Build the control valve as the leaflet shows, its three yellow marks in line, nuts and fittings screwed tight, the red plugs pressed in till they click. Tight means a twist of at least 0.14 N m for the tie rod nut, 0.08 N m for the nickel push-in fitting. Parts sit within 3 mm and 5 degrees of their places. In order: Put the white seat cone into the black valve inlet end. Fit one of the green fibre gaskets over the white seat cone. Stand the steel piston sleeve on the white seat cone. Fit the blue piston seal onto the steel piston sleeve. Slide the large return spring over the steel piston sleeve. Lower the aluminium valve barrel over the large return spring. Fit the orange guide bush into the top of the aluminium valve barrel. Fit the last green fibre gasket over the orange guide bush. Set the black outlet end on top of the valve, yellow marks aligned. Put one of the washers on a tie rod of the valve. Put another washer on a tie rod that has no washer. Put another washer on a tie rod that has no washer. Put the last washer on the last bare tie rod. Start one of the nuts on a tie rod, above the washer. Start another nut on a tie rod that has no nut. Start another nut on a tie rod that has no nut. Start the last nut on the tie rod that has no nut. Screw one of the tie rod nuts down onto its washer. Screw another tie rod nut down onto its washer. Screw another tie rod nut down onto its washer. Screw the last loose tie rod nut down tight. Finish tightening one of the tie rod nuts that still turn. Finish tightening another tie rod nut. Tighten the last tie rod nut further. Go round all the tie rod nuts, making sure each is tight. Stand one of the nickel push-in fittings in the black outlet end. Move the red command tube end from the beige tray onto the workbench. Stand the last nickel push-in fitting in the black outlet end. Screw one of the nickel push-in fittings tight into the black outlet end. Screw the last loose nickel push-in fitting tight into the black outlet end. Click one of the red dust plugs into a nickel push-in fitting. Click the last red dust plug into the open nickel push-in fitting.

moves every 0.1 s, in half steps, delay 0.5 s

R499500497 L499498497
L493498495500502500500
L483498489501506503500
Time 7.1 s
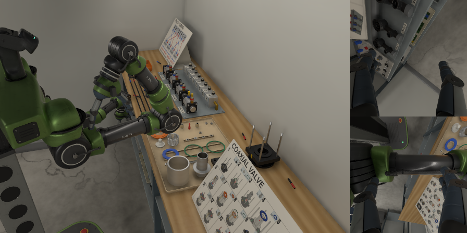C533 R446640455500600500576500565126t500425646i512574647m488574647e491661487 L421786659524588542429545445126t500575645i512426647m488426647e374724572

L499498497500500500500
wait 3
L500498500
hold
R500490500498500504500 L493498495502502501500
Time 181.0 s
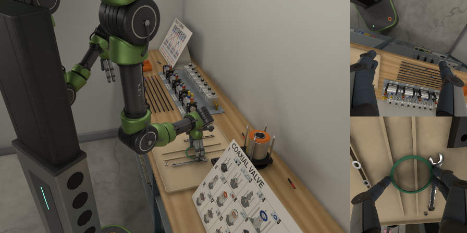C533 R524725515500600498527498404086t500454645i512557646m488557646e470647439 L414662588500600500454500589126t500575645i512426647m488426647e383647507

R515340495t500503500i500499499m500498499
R513378494501502498500t500505500i500496500m500496500
R508426496t500505500i500495500m500495500
Rt500505500i500495500m500495500
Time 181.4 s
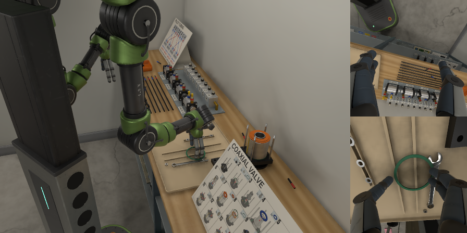C533 R524721515500600499528500404074t500459646i512550647m488549647e469647438 L415662588500600500454500589126t500575645i512426647m488426647e383647507

Rt500505500i500495500m500495500
Rt500505500i500495500m500495500
Rt500505500i500495500m500495500
Rt500495500i500497500m500498500
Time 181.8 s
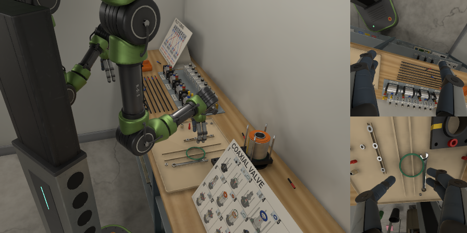C533 R526699514500600501527501404065t500463646i512545647m488544647e468647437 L414662588500600500454500589126t500575645i512426647m488426647e383647507

R496512499500506500500t500482500i500507500m500508500
R494528500500512500500t500474500i500517500m500517500
R489556500500524500500t500474500i500522500m500522500
R485580501500534500500
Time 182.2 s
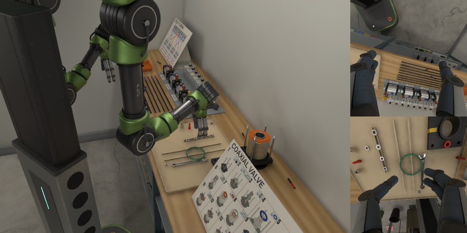C533 R527695514501600501527500404053t500470646i512540647m488539647e468647438 L415662588500600500454500589126t500575645i512426647m488426647e383647507

R484586498499536502500
R485574499500532500500
R490550498500522500500
hold
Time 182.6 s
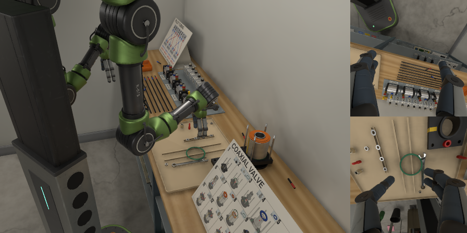C533 R526697514501600500524500403070t500456646i512543647m488543647e468647437 L415662588500600500454500589126t500575645i512426647m488426647e383647507

hold
hold
hold
hold
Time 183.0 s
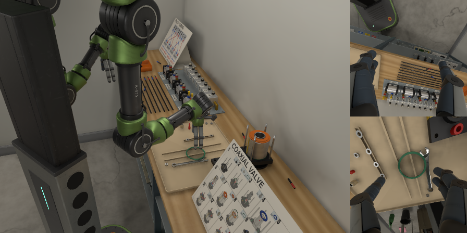C533 R524709515500600500507500400102t500440646i512559647m488559647e466647435 L415662588500600500454500589126t500575645i512426647m488426647e383647507

hold
R500504496500494500500
R500510494502486501500
R502522490502474501500
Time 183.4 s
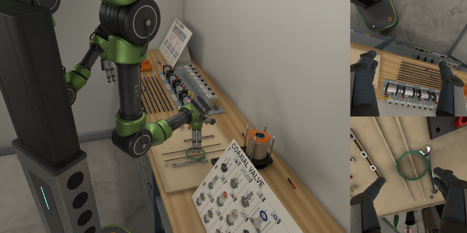C533 R524712515500600500502500400103t500440646i512560647m488559647e466647434 L415662588500600500454500589126t500575645i512426647m488426647e383647507

R505534487502466501500
R506546485500464500500
R503552486500468500500
R502552490500478500500
R500546494
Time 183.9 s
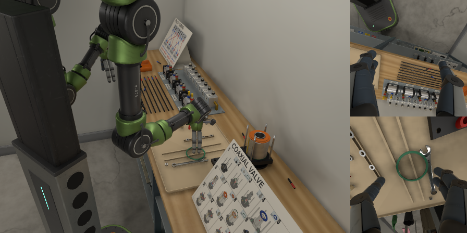C533 R524713514500600500506500400103t500440646i512560647m488559647e466647434 L415662588500600500454500589126t500575645i512426647m488426647e383647507

R499534497
R499524497
hold
hold
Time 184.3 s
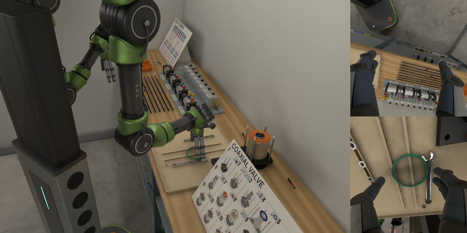C533 R525720512500600500524500403103t500440646i512560647m488559647e467647437 L415662588500600500454500589126t500575645i512426647m488426647e383647507

Ri500499500
Rm500499500
hold
hold
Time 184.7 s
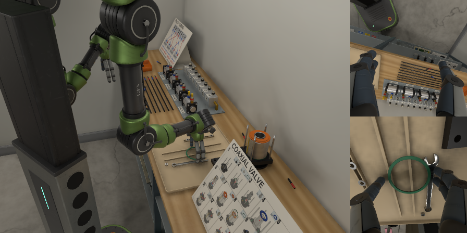C533 R525725512500600500527500404103t500440646i512560647m488560647e469647438 L415662588500600500454500589126t500575645i512426647m488426647e383647507

Ri500498500
hold
Rm500498500
hold
Ri500498501
hold
Rt500503500i500493501
Rt500504499i500494500
Rm500499500
Rt500504499i500494500
Rt500506500i500493500
Rt500506501i500493501
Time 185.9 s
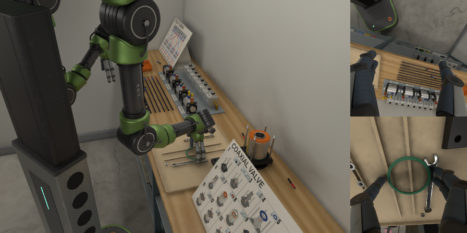C533 R525726512500600500527500404103t500440646i512560646m488560646e469647438 L415662588500600500454500589126t500575645i512426647m488426647e383647507

Rt500506501i500493501
Rt500501500i500498501
Rt500504500i500495501m500496501
Rt500506500i500493501m500494501
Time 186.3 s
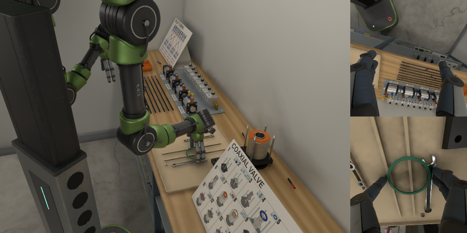C533 R525726512500600500527500404097t500444645i512557646m488559646e469647438 L415662588500600500454500589126t500575645i512426647m488426647e383647507

R499498497
R499482497
R501458498t500506500
R505414498t500508500i500492500m500497500
R511374498i500491500
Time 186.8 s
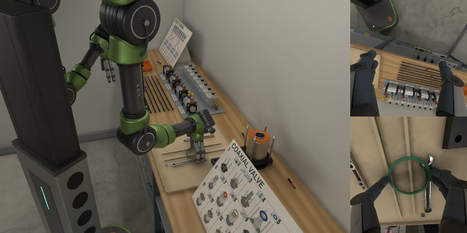C533 R525726512500600500527500404091t500448645i512553646m488558646e469647438 L414662588500600500454500589126t500575645i512426647m488426647e383647507

R516344497503502499500
R518328496
R519320494504502495500
R522316493507502494500
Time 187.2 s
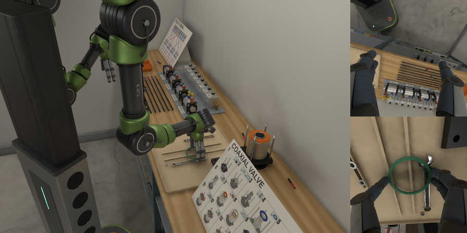C533 R525724512500600500527500404087t500450645i512553646m488554647e468647438 L415662588500600500454500589126t500575645i512426647m488426647e383647507

R522316493509502493500
R522314493512502492500
R519316494512502490500
R519316494514502486500
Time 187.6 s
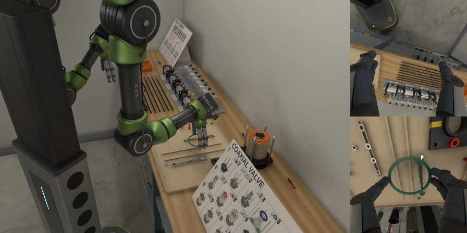C533 R527703512500600501527501404086t500450645i512553646m488554647e467647436 L415662588500600500454500589126t500575645i512426647m488426647e383647507

R520316492516502485500
R522320491516504485500
R540342489513504488500
R564370488508508490500
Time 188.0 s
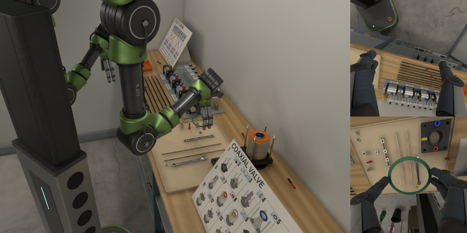C533 R531675511504600506526505403086t500450645i512552646m488554647e469647439 L415662588500600500454500589126t500575645i512426647m488426647e383647507

R604412483503512492500
R637450480500514496500
R662476477496516499500
R672492474494518500500
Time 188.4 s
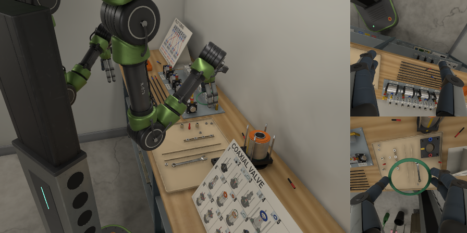C533 R534647511512598514525511404086t500450645i512552646m488554647e477646445 L415662588500600500454500589126t500575645i512426647m488426647e383647507

R665510474492518504500
R651532477492516505500
R622572481490514509500
R590612486490510511500
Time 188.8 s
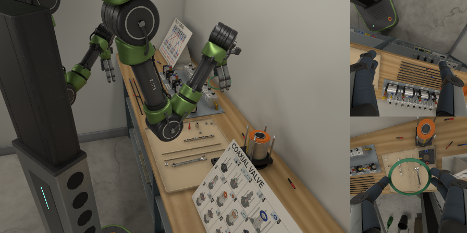C533 R545631509517597517522513403086t500450645i512552646m488554647e493643453 L414662588500600500454500589126t500575645i512426647m488426647e383647507

R565646490491508514500
R550664493490506515500
R541674494490504515500
R536678494491504514500
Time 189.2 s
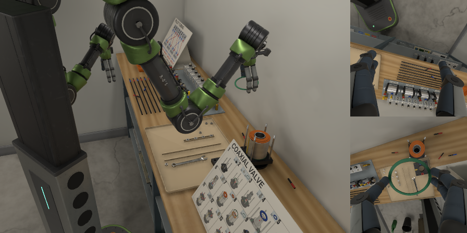C533 R573631505516598512512510401086t500450645i512552646m488554647e509637456 L415662588500600500454500589126t500575645i512426647m488426647e383647507

R529672496492504510500
R521660495495502509500
R510632495495502507500
R503604497
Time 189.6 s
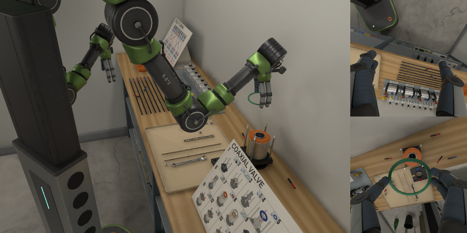C533 R587649504509599506506505400086t500450645i512552646m488554647e512636455 L415662588500600500454500589126t500575645i512426647m488426647e383647507

R498570499
R496544499
hold
hold
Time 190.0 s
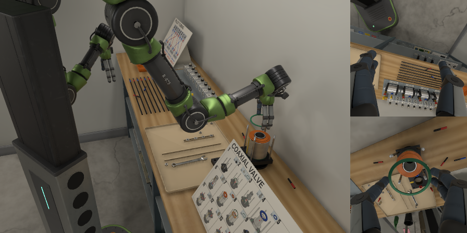C533 R592676503502600501504501400086t500450645i512552646m488554647e512636455 L415662588500600500454500589126t500575645i512426647m488426647e383647507

hold
hold
hold
hold
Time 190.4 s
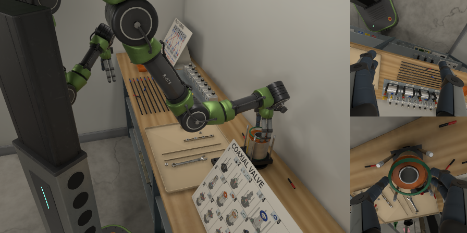C533 R593689503499600500504500400086t500450645i512552646m488554647e513635455 L415662588500600500454500589126t500575645i512426647m488426647e383647507

hold
hold
R496498500
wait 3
R500498500
R502500501
R504500501
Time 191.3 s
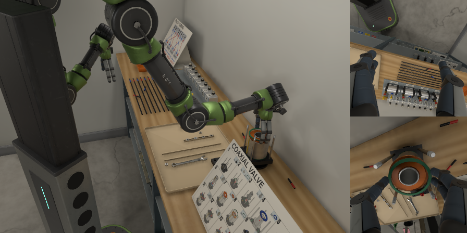C533 R593691503500600500503500400086t500450645i512552646m488554647e512636455 L415662588500600500454500589126t500575645i512426647m488426647e383647507

R503502503
hold
hold
R498498499
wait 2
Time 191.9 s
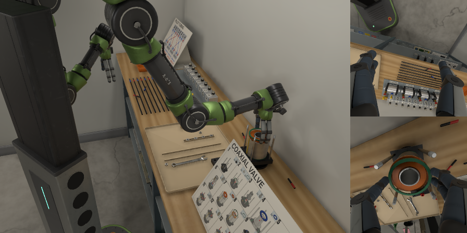C533 R593691503500600500503500400086t500450645i512552646m488554647e513635455 L415662588500600500454500589126t500575645i512426647m488426647e383647507

R499498497498500499500
hold
R499500497
R498504499
R498506499499500502500
R498508499
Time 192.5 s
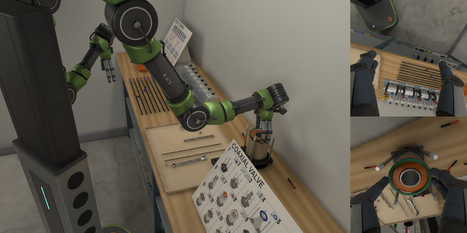C533 R594691503500600500503500400086t500450645i512552646m488554647e513635455 L415662588500600500454500589126t500575645i512426647m488426647e383647507

hold
R498504499
hold
hold
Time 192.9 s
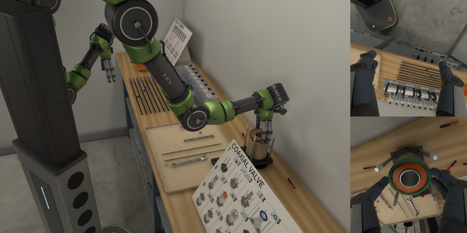C533 R594691503500600499504499400086t500450645i512552646m488554647e513635455 L415662588500600500454500589126t500575645i512426647m488426647e383647507

hold
Rt500505500i500495500
R496496499t500502500i500498500m500499500
R496492499t500499500i500501500m500501500
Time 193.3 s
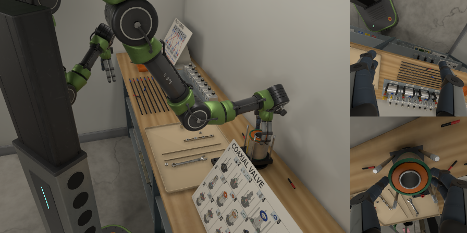C533 R594693503499600499504499400086t500450645i512552646m488554647e514635456 L415662588500600500454500589126t500575645i512426647m488426647e383647507

R497486497t500498500i500502500m500502500
R497468497501500498500t500497500i500503500m500504500
R497448497502496494500t500496500i500504500m500505500
R491432497505484487500t500491500i500506500m500506500
R485428494508468479500m500502500
R476440491509446471500i500503500
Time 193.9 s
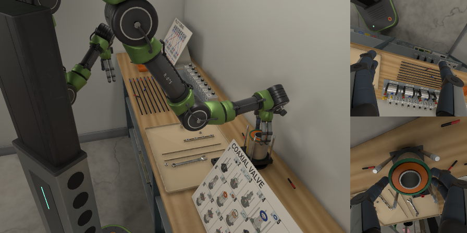C533 R594693503499600499504499400087t500449645i512553646m488555647e514635456 L415662588500600500454500589126t500575645i512426647m488426647e383647507

R468456488509426463500
R462470486506412455500
R459478485502404448500
R459482485497404439500
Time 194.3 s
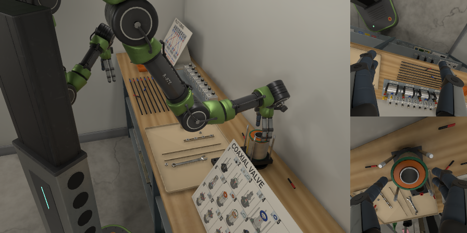C533 R594686503502600500506500400097t500445645i512557646m488560647e513635455 L415662588500600500454500589126t500575645i512426647m488426647e383647507

R457484484493404433500
R457486484486408435500
R457488484478410439500
R459492485468412443500
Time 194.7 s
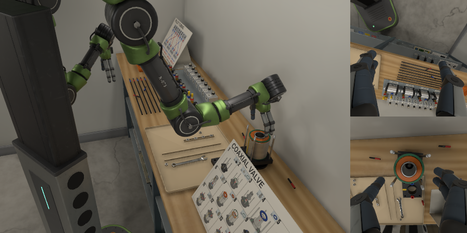C533 R590679502518598508538500408104t500439645i512560646m488560647e506639452 L415662588500600500454500589126t500575645i512426647m488426647e383647507

R461496485462414448500
R461500485456416452500
R461500485451418454500
R462500486448422455500
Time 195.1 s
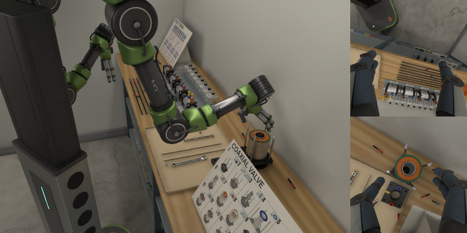C533 R585676499543588521575478438104t500439645i512560646m488560647e495643448 L415662588500600500454500589126t500575645i512426647m488426647e383647507

R461500485446422456500
R462500486441424463500
R463504484438424471500
R463520484435422480500
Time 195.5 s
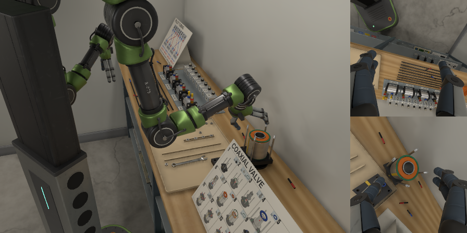C533 R579675497556577529583447483104t500439645i512560646m488560647e486645446 L415662588500600500454500589126t500575645i512426647m488426647e383647507

R465540485433422486500
R464566487431420491500
R466582488432420498500
R472580490438428511500
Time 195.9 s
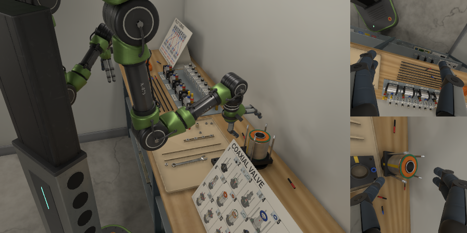C533 R574675495561572533565431532104t500439645i512560646m488560647e478646443 L415662588500600500454500589126t500575645i512426647m488426647e383647507

R478568490444438524500
R482556491451446533500
R486554493454448538500
R481564493453438547500
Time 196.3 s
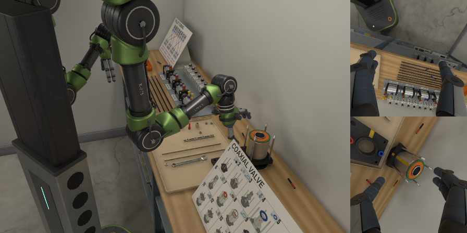C533 R568680493554578531535445576104t500439645i512560646m488560647e475647442 L415662588500600500454500589126t500575645i512426647m488426647e383647507

R479574492454430549500
R479568492463434544500
R482554491475446533500
R488532493487466519500
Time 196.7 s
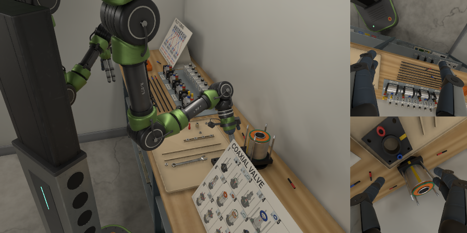C533 R564692492537590521507474596104t500439645i512560646m488560647e477646444 L414662588500600500454500589126t500575645i512426647m488426647e383647507

hold
hold
hold
hold
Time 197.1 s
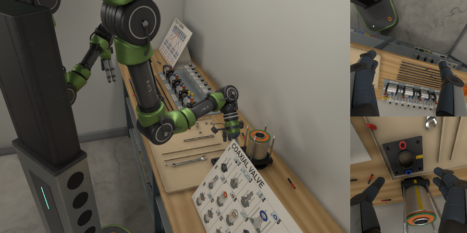C533 R561702491512599508481494598104t500439645i512560646m488560647e484645450 L415662588500600500454500589126t500575645i512426647m488426647e383647507

hold
R498498499500500500500
R498500499t500509500i500491500m500493499
R498504499t500513500i500487500m500489499
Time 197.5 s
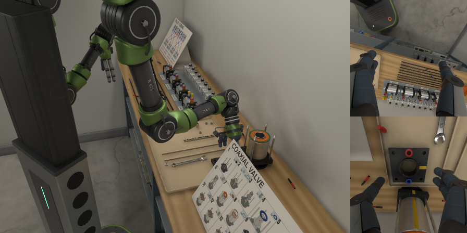C533 R559707490500600501463499593104t500439645i512560646m488560647e486645452 L415662588500600500454500589126t500575645i512426647m488426647e383647507

R498512499t500513500i500487500m500489500
R499520497t500502500i500498500m500499500
R499526497t500509500i500492500m500492500
R499530497498500499500t500503500i500496500m500496500
R498534499m500495500
R498538499t500507500i500494500m500494500
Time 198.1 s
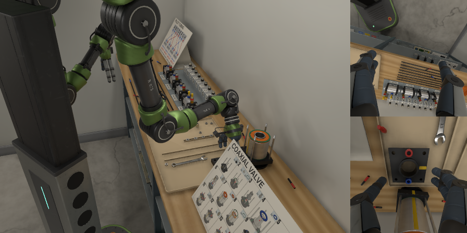C533 R559708490500600501463499593091t500446645i512553646m488554646e486645452 L415662588500600500454500589126t500575645i512426647m488426647e383647507

R498540499t500499500i500500501m500498500
R498540499t500499500i500501500
R498536499
R498528499
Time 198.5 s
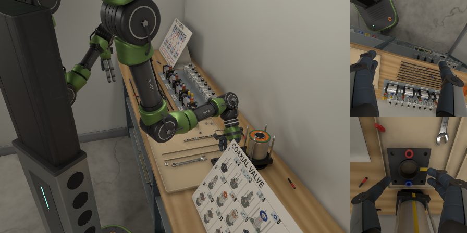C533 R559711490500600500463500593073t500455645i512544646m488546646e486645452 L415662588500600500454500589126t500575645i512426647m488426647e383647507

R499518497
hold
hold
R498500499
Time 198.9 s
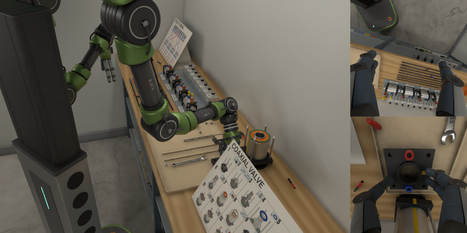C533 R559717490500600500463500593070t500456645i512543647m488543646e487644453 L415662588500600500454500589126t500575645i512426647m488426647e383647507

hold
hold
hold
hold
